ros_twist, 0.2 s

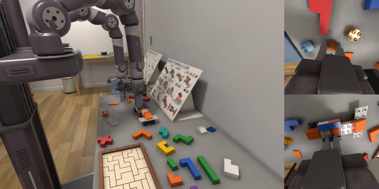R 397 -74 76, 0 0 -100, -11 -99 0, 13. L 399 206 13, 0 0 -100, -50 -87 0, 31. Base. Camera 91 -806 447, 38 85 -37, 91 -42 -3

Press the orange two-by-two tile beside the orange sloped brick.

right_twist: {linear: {x: -0.006, y: -0.001, z: -0.020}, angular: {x: 0.00, y: 0.00, z: 0.00}}
right_gripper: {position: 0.013}
left_twist: {linear: {x: -0.002, y: 0.001, z: 0.001}, angular: {x: 0.00, y: 0.00, z: 0.00}}
left_gripper: {position: 0.000}
cmd_vel: {linear: {x: 0.000, y: 0.000}, angular: {z: 0.00}}
